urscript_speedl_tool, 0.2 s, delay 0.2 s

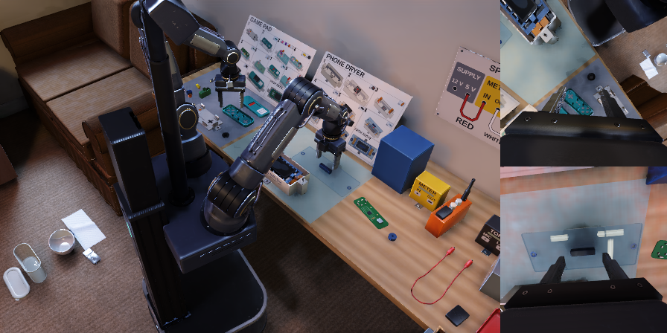R 288 1172 1190, 0 100 -1, 65 -1 -76, 72. L -74 1050 1378, 0 100 -1, -100 0 5, 67. Base. Camera 2010, 0 71 70, 100 0 0

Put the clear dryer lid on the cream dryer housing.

speedl(in_tool([0.000, 0.000, 0.000, 0.00, 0.00, 0.00]), a=5) # right
rq_move(88) # right
speedl(in_tool([-0.002, 0.002, 0.000, -0.01, -0.01, 0.00]), a=5) # left
rq_move(99) # left
set_base([0.000, 0.000, 0.00])
